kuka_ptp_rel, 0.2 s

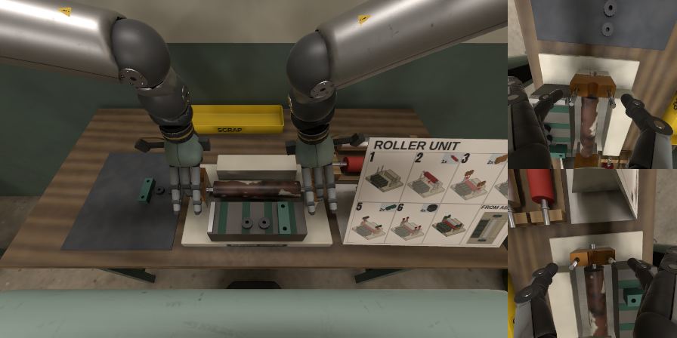R joints 131 17 -125 124 -68 24 6, 418 -154 118, -1 -26 -97, -100 1 1, 108, tips 0 -64 145, 23 103 129, 0 62 147, -23 102 129. L joints 125 33 -118 128 -67 19 1, 417 147 118, 0 1 -100, 100 0 0, 89, tips 0 54 145, 23 -101 130, 0 -53 147, -23 -102 129. Torso joints 712. Base. Head 0 55. Camera 128 1 558, 57 0 -82, 0 -100 0

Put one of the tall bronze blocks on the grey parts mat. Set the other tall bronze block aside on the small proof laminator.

R: PTP_REL {A1 -2.61, A2 0.00, A3 -1.38, A4 0.15, A5 0.78, A6 -3.29, A7 0.39}
R: GRIP(92.8)
R: SET_thumb({thumb_x 0.0, thumb_y 3.3, thumb_z 0.1})
R: SET_middle({middle_x 0.0, middle_y -6.9, middle_z 0.0})
L: PTP_REL {A1 -2.72, A2 -0.41, A3 -1.07, A4 -0.12, A5 0.92, A6 -3.28, A7 0.02}
L: GRIP(88.7)
L: SET_thumb({thumb_x 0.0, thumb_y -2.2, thumb_z 0.0})
L: SET_middle({middle_x 0.0, middle_y 1.2, middle_z -0.5})
